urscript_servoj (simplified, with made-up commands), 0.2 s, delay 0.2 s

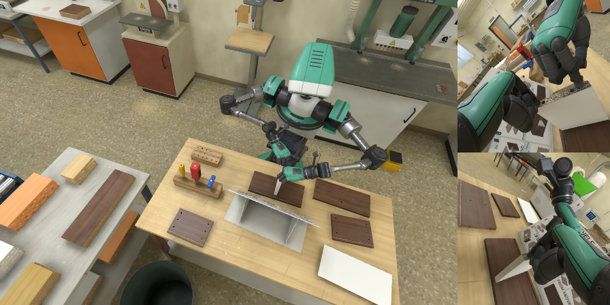R joints 96 39 -75 118 73 -49 22, 466 77 184, 15 28 -95, 44 84 31, 0, tips 22 44 80, 18 46 124, 6 43 75, -10 40 66, -22 38 60. L joints 99 58 -78 101 -63 50 147, 555 101 183, 12 -29 -95, -36 88 -31, 0, tips 21 -44 81, 17 -48 125, 6 -44 74, -10 -41 66, -22 -39 60. Torso joints 175. Base. Camera 1233 171 1209, -52 -30 -80, -53 85 3
right: servoj([1.6827, 0.6744, -1.3125, 2.0665, 1.2713, -0.8611, 0.3824])
right: rq_move(255)
right: set_thumb([0.022, 0.044, 0.080])
right: set_index([0.018, 0.046, 0.124])
right: set_middle([0.006, 0.043, 0.075])
right: set_ring([-0.010, 0.040, 0.066])
right: set_little([-0.022, 0.038, 0.060])
left: servoj([1.7259, 1.0089, -1.3555, 1.7568, -1.1027, 0.8778, 2.5712])
left: rq_move(255)
left: set_thumb([0.021, -0.044, 0.081])
left: set_index([0.017, -0.048, 0.125])
left: set_middle([0.006, -0.044, 0.074])
left: set_ring([-0.010, -0.041, 0.066])
left: set_little([-0.022, -0.039, 0.060])
set_torso([0.175])
set_base([0.000, 0.000, 0.0000])

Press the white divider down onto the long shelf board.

right: servoj([1.6619, 0.6719, -1.3631, 2.0486, 1.2343, -0.8160, 0.3769])
right: set_index([0.017, 0.049, 0.125])
right: set_middle([0.006, 0.044, 0.075])
right: set_little([-0.022, 0.038, 0.059])
left: servoj([1.6837, 0.9979, -1.3703, 1.7363, -1.1075, 0.8521, 2.5322])
left: set_thumb([0.021, -0.044, 0.080])
left: set_middle([0.007, -0.044, 0.074])
left: set_little([-0.023, -0.039, 0.061])
set_torso([0.173])
set_base([0.000, 0.000, -0.0002])
